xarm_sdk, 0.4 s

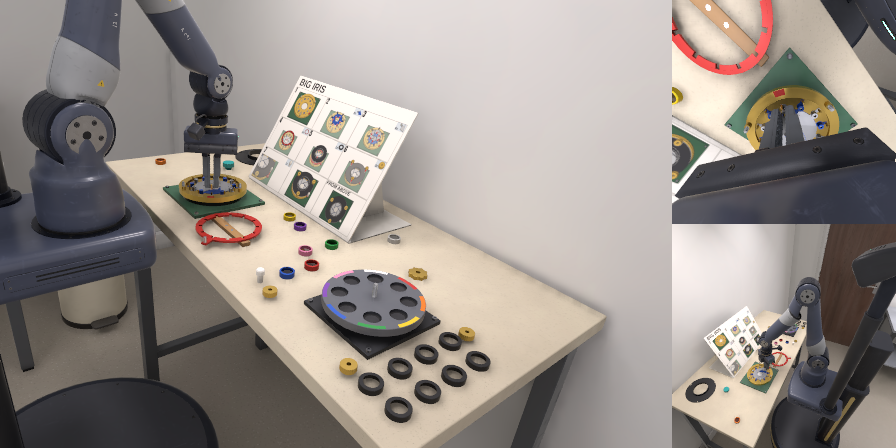R 341 60 59, -1 0 -100, -87 49 1, 8. Base. Camera -102 -898 468, 59 68 -43, 78 -61 9
arm.set_servo_cartesian([341.4, 59.9, 58.6, 179.5, 0.0, -119.4])
arm.set_gripper_position(62)
base.move(0.0, 0.0, 0.0)

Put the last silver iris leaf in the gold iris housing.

arm.set_servo_cartesian([341.1, 61.0, 49.2, 180.0, -0.2, -119.4])
arm.set_gripper_position(0)
